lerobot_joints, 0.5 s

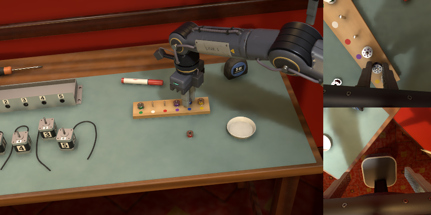R joints -17 35 29 81 -31 84 51, 446 -3 278, 0 0 -100, 0 -100 0, 110. L joints 6 71 -1 35 -20 73 5, 678 278 32, 0 0 -100, 10 -99 0, 20. Torso joints 529. Camera 70 999 940, 50 -50 -70, -75 -65 -7
{"right_j1.pos": -16.8, "right_j2.pos": 35.2, "right_j3.pos": 28.8, "right_j4.pos": 80.7, "right_j5.pos": -30.9, "right_j6.pos": 83.7, "right_j7.pos": 50.8, "right_grip.pos": 100, "left_j1.pos": 6.5, "left_j2.pos": 70.8, "left_j3.pos": -0.6, "left_j4.pos": 35.2, "left_j5.pos": -20.3, "left_j6.pos": 72.6, "left_j7.pos": 5.2, "left_grip.pos": 18, "t1.pos": 528.7}

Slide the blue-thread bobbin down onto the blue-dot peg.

{"right_j1.pos": -16.8, "right_j2.pos": 35.2, "right_j3.pos": 28.8, "right_j4.pos": 80.7, "right_j5.pos": -30.9, "right_j6.pos": 83.8, "right_j7.pos": 50.8, "right_grip.pos": 100, "left_j1.pos": 6.7, "left_j2.pos": 71.5, "left_j3.pos": -0.6, "left_j4.pos": 34.9, "left_j5.pos": -20.3, "left_j6.pos": 72.0, "left_j7.pos": 5.1, "left_grip.pos": 29, "t1.pos": 528.7}
